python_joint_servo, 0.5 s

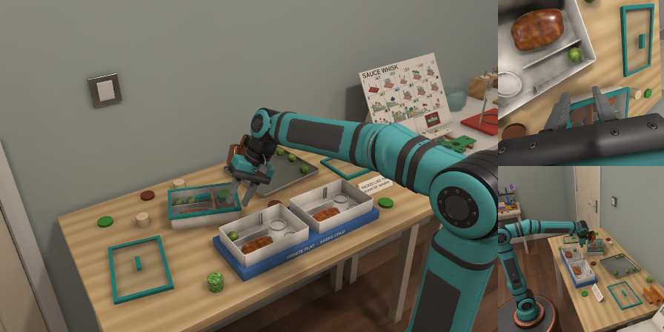R joints -4 -8 111 27 71 8, 590 132 113, 9 44 -89, 18 88 45, 38. Base. Camera -297 609 812, 74 -43 -51, -52 -85 -4
arm.servo_j([-0.066, -0.135, 1.937, 0.475, 1.244, 0.136])
arm.gripper.move(0.038)
base.move(0.000, 0.000, 0.000)

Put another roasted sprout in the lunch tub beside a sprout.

arm.servo_j([0.072, 0.010, 1.809, 0.401, 1.031, 0.566])
